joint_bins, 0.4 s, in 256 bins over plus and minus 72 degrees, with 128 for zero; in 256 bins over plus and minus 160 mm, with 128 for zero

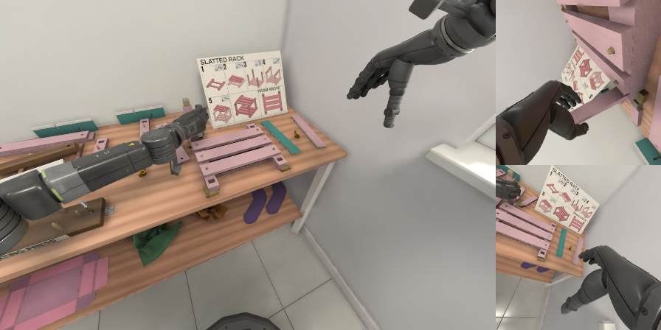R joints 128 68 -78 109 -92 95 -140, 466 -328 1089, 0 0 -100, 100 0 0, 96, tips 15 -12 123, 21 106 124, 4 106 125, -13 107 122, -28 104 102. L joints 89 29 -89 83 0 -30 1, 755 81 916, 95 24 -17, -24 97 2, 45, tips 13 -17 124, 19 -76 126, 3 -77 126, -13 -77 122, -28 -77 109. Torso joints 179. Base. Camera 165 -16 1262, 69 -14 -71, -17 -99 3

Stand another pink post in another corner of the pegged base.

128 128 128 128 128 128 128 255 128 128 128 128 128 128 128 128 128 128 128 128 128 128 128 126 137 132 146 133 113 132 103 129 124 128 128 131 127 129 131 127 128 131 128 128 130 128 128 128 128 128
